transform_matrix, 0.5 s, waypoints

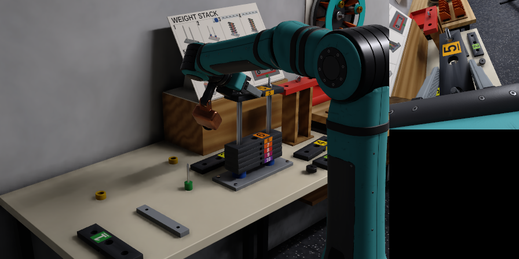R 641 -269 270, 6 -84 -53, -100 -6 -1, 56. Camera -451 761 719, 75 -57 -35, -61 -79 -3
matrix: 0.029 -0.998 0.057 0.641 -0.534 -0.064 -0.843 -0.269 0.845 -0.006 -0.535 0.270; gripper: 0.056

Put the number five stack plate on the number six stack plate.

matrix: 0.029 -0.998 0.058 0.641 -0.525 -0.064 -0.849 -0.264 0.851 -0.006 -0.526 0.192; gripper: 0.046
